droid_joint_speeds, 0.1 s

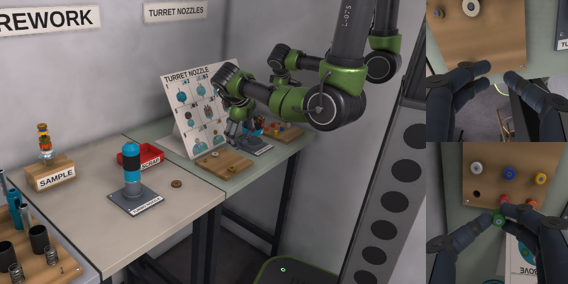R joints 9 -18 107 -40 -84 -97, 342 -333 97, 0 -1 -100, -1 100 -1, 8, tips 0 -14 145, 12 12 146, -12 12 147. L joints -22 -8 98 40 -94 85, 348 35 92, 0 0 -100, -48 -88 0, 15, tips 0 16 145, 12 -16 146, -12 -16 147. Torso joints 787. Base. Camera -11 961 602, 39 -80 -46, -88 -47 6

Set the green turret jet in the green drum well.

[-0.67, 0.03, 0.28, 0.04, -0.41, 0.06, 1.00, 0.000, 0.000, 0.000, 0.000, 0.000, 0.000, 0.000, 0.000, 0.000, 0.00, 0.00, 0.00, 0.00, 0.00, 0.00, 0.88, 0.000, 0.000, 0.000, 0.000, 0.000, 0.000, 0.000, 0.000, 0.000, 0.000, 0.000, 0.000, 0.00]
